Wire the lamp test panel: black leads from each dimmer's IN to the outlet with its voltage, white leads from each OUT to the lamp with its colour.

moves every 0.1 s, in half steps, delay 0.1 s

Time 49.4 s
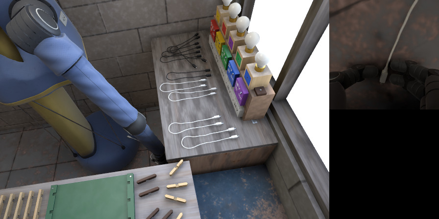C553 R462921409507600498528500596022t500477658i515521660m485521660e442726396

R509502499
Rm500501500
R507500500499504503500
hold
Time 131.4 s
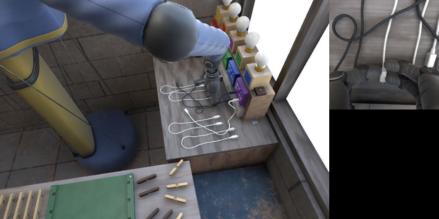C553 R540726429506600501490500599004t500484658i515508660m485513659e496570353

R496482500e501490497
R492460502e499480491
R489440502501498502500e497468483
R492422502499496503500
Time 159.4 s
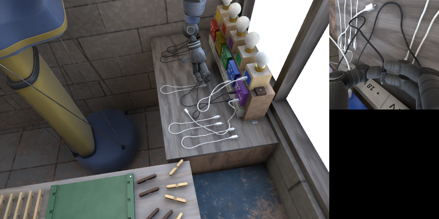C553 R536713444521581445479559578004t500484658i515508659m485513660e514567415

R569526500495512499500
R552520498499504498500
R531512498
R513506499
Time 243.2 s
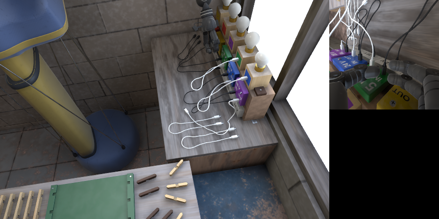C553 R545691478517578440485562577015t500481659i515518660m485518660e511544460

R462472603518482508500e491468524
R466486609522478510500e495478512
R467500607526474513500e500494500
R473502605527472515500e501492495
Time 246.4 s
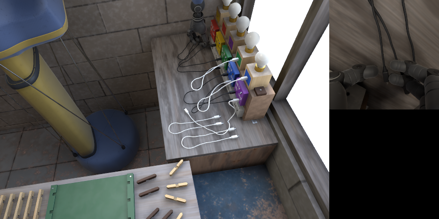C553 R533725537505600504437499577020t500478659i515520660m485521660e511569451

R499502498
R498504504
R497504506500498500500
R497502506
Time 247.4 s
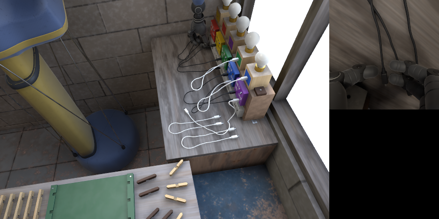C553 R534727537505600504437499577020t500478659i515519659m485521660e511572449

R500490507i500503502
R500496507
R499504505i500500501
R499504503i500499500
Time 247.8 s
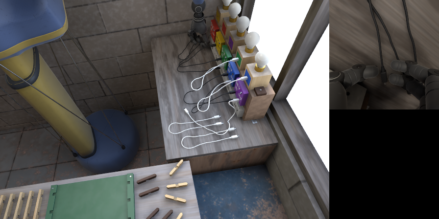C553 R534726538505600504437500577021t500478659i515522660m485521660e511572450

hold
hold
R501500502t500504500i500496500m500495500
R502500503t500505500i500495500
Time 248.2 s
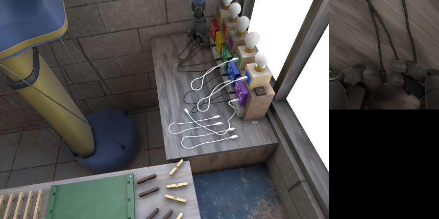C553 R534726538504600505437499577019t500479659i515520660m485520660e510573450

R504500502m500495500
Rt500504500i500496501m500494500
Rt500498500i500496501m500500499
Ri500496501
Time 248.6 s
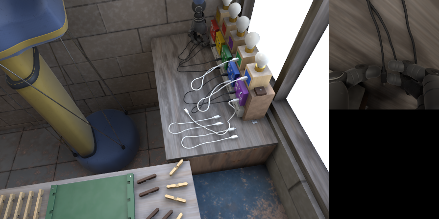C553 R534726539504600505437499577011t500483659i515516660m485515661e510573451

R502500499i500495500m500501499
Ri500495500
Ri500495500
Ri500495500
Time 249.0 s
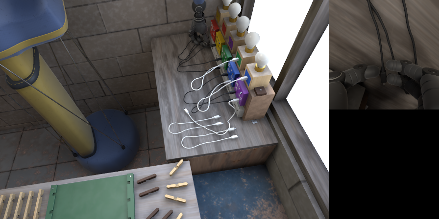C553 R535726539504600505437499578011t500480659i515511660m485516660e510573451

Ri500495500
Ri500495500
Ri500495500
Ri500495500
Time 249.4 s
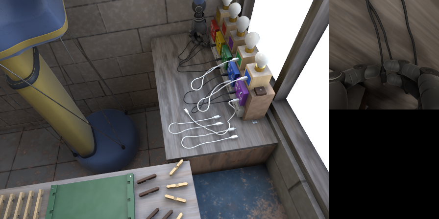C553 R535726539504600505437499578009t500480659i515507660m485516660e510573451

Rt500502500i500501500
Rt500509496i500495497m500494497
Rt500516492i500490494m500489495
Rt500518489i500486492m500485492
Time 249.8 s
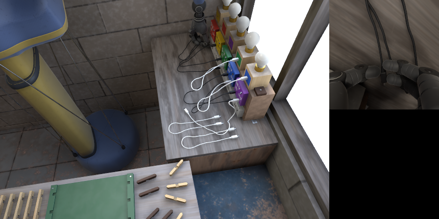C553 R535727539505600504437499578005t500483658i515506659m485516659e510573451

Rt500517490
Ri500486492m500485493
hold
Rt500517489
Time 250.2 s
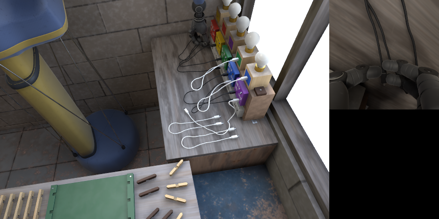C553 R535727539505600504437499578003t500484658i515505659m485514659e510573451

Ri500486492
hold
hold
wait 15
R496490498
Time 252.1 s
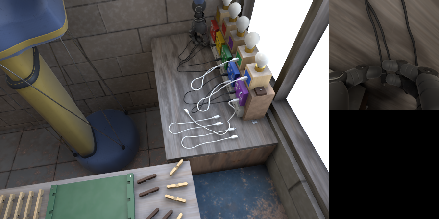C553 R535727539505600504437499578003t500484658i515505659m485514659e510573451

R494480494500506500500
R490466487502520499500
R484456479501534497500
R486458467501550497500e510492457
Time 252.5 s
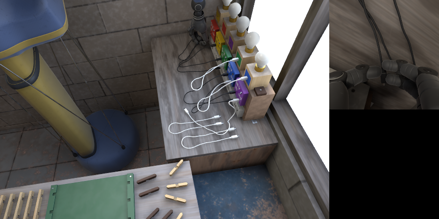C553 R533722536506600505445499583003t500484658i515505659m485514659e511571447

R492470463501562497500e506500455
R506486466501556497500
R519500477499542498500
R523508492500524500500
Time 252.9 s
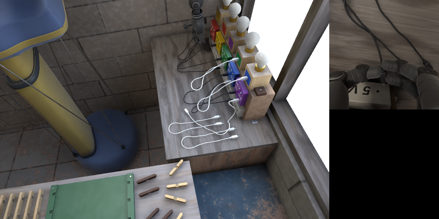C553 R534717529509600502485499599003t500484658i515505659m485514659e513571437

R519506501500510500500
hold
hold
hold
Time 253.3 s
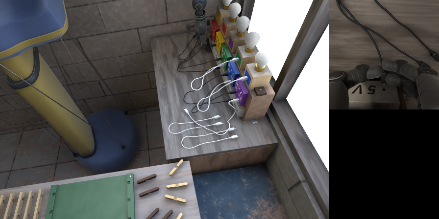C553 R537718529509600502489499599003t500484658i515505659m485514659e512573437

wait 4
R498498501
hold
hold
hold
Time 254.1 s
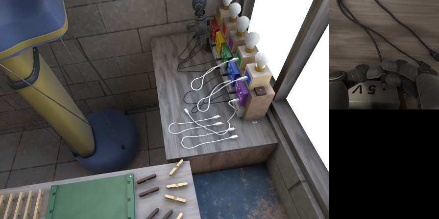C553 R537718529509600502489499599003t500484658i515504659m485514659e512573437

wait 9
R501496502
R506496503
R509496504500502500500
R506496503
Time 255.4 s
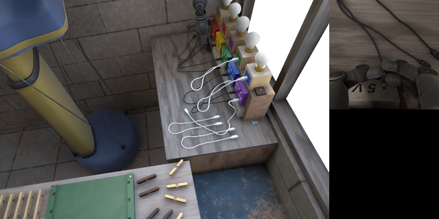C553 R539718529509600502490499599003t500484658i515504659m485514659e512573438

R506496503
R506496503
R508496502
R508498502
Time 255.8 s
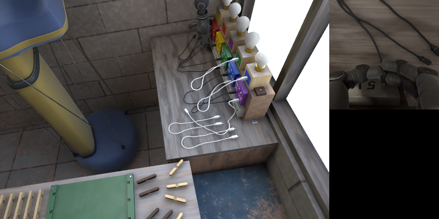C553 R540718529509600502490499599003t500484658i515504659m485514659e512573439

hold
R503496501
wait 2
R503496501
R508496502
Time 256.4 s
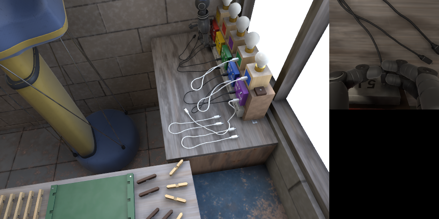C553 R541718529509600502490499599003t500484658i515504659m485514660e512573439

R511496503
R513496502
R515494503
R518496503
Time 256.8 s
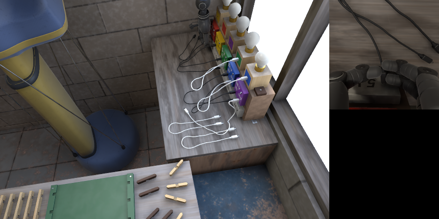C553 R542718530509600502490499599003t500484658i515504659m485514660e512573439

R517496502
hold
hold
R515494503500500507500
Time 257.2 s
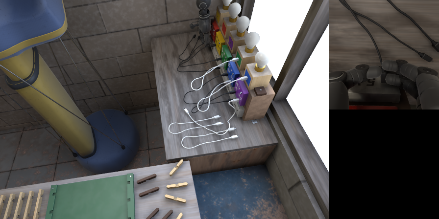C553 R543718530509600502490499599003t500484658i515504659m485514660e512574440

R517492502498500513500
R517494502500500504500e499496514
R517496502500500493500
R516498500502500483500
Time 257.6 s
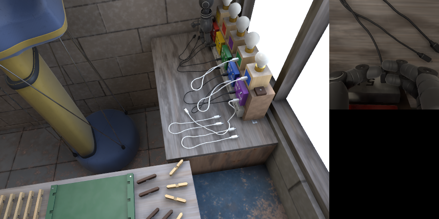C553 R543718530505600501490499599003t500484658i515505659m485514659e512573441

R516500500502500483500
R516498500500500493500
R516496500499500505500
R516496500500500507500
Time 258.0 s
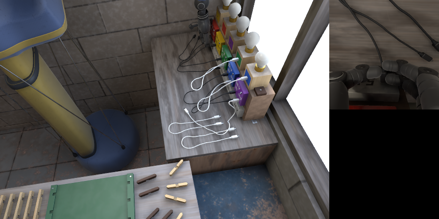C553 R543718530512599502490499599003t500484658i515505658m485513660e512573440

hold
hold
R498498501
hold
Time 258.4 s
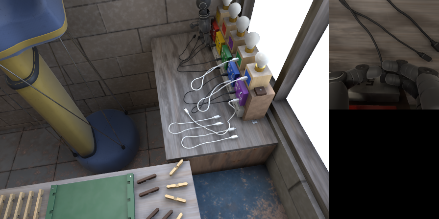C553 R543718530509600502490499599003t500484658i515505659m485513660e512573440

hold
R500496500
R496496500
hold
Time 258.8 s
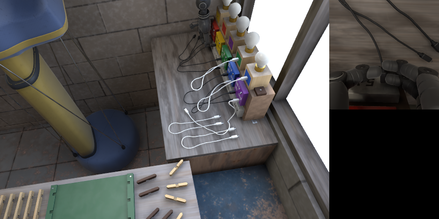C553 R542718530510600502490499599003t500484658i515505659m485513660e512573440

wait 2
R497496502
Rt500516490i500488493m500487493
Rt500508495i500499498m500495497
Rt500498500i500511501m500504500
Rt500494501i500514501m500507500
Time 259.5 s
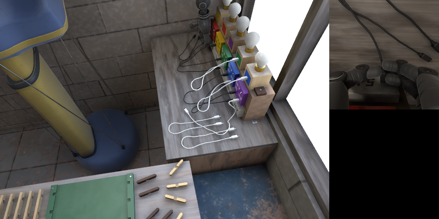C553 R542718530509600502490499599004t500484658i515506659m485514660e512573440

Rt500493501i500515501m500507500
Rt500494501i500509501
Rt500498499i500504500m500502500
Rt500500499
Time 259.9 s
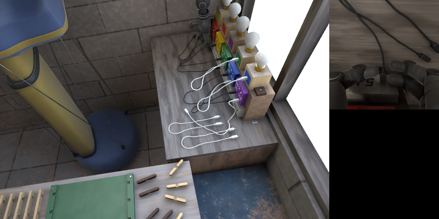C553 R542718530509600502490499599020t500478659i515520660m485521660e512573440

R502498499
R506496499i500499500
R503494498
R494492497
